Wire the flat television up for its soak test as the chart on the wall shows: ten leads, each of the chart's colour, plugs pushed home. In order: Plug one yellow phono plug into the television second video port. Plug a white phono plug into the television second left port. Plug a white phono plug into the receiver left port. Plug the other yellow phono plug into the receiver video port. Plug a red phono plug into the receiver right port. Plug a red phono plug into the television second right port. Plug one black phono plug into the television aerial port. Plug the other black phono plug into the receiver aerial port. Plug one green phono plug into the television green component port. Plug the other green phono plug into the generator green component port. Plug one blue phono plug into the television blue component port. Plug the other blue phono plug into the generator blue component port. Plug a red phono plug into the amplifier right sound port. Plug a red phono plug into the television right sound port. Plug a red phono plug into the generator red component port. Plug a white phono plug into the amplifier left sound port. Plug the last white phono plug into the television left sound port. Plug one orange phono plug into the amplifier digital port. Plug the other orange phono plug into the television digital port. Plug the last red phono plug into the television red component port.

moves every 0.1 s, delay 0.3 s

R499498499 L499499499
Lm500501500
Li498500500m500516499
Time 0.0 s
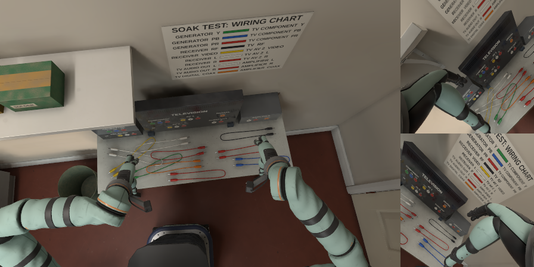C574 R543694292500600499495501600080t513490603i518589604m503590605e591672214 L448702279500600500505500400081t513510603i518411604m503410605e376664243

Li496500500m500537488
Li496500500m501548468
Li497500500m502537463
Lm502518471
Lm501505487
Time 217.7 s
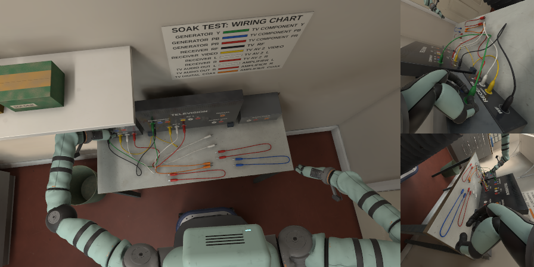C574 R606771296508591540402500519008t515524590i515554592m505536562e641682223 L399773333497591541400499495003t518471589i515449592m506462553e386722246

L515488492499484499500m500501506
L521491495500483500500t498502501m500500505
L527493495500483500500m499500504
L536496493500483499500t499501500
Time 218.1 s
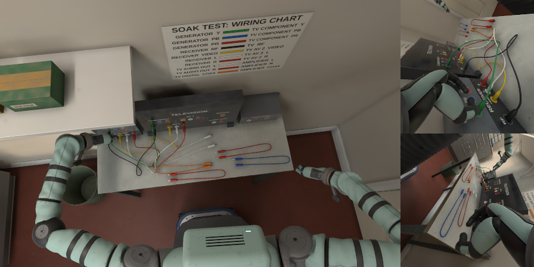C574 R606771295507591540402500519008t515524590i515554592m505536562e641682222 L403766327491591540402499480006t516474590i515446592m506464557e382715237

L545498492501483499500m500500502
L550501491500484500500
L552503490500486500500
L551504491500486499500
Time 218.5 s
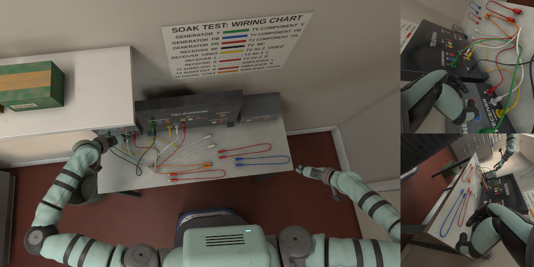C574 R606771295507591540402500519008t515524590i515554592m505536562e641682223 L417765324481591536411499455008t515475591i515446592m505464561e381709233

L551504491500486499500
L551503491501486500500
L551502492501486500500e521522539
L551501491500485499500e528521543
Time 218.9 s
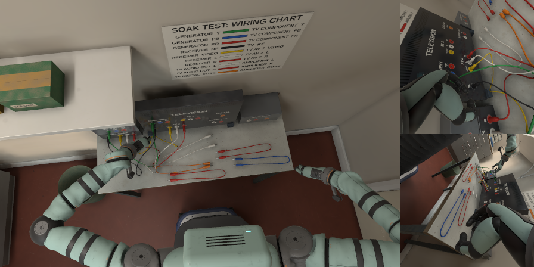C574 R606771295507591540402500519008t515524590i515554592m505536562e641682223 L439767320473592530423499436008t515475590i515445592m506464562e383710239

L552500491501485499500e535521546
L551500491501485500500
L551499491500485500500
L551498490500485500500
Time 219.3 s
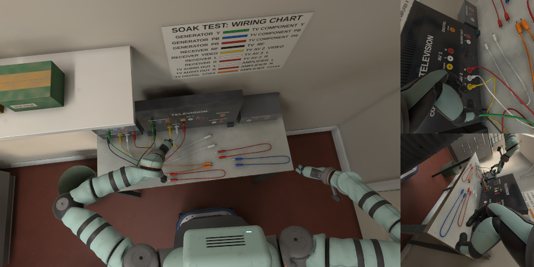C574 R606771295507591540402500519008t515524590i515554592m505536562e641682223 L462768316468591524439500421008t515475590i515445592m506464562e392720255

L550499490500485501500
L548503491500484500500
L546508492500483500500
L539516493501483500500
